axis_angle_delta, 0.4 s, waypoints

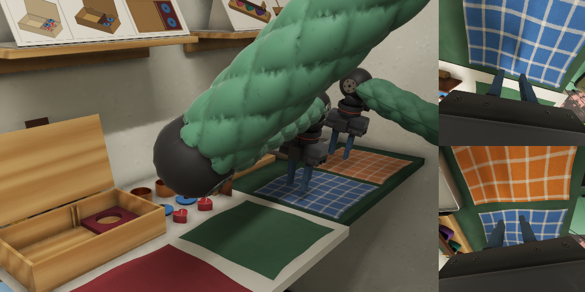R 664 -200 77, 17 3 -98, -94 -30 -17, 32. L 615 25 54, 15 3 -99, -97 -20 -15, 31. Camera -91 787 475, 77 -56 -30, -60 -80 -2

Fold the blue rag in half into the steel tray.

right position: -0.8 1.9 -2.2; rotation: 0.10 0.31 -0.95 6.3
left position: 0.0 0.0 0.0; rotation: 0.18 0.97 -0.17 0.1
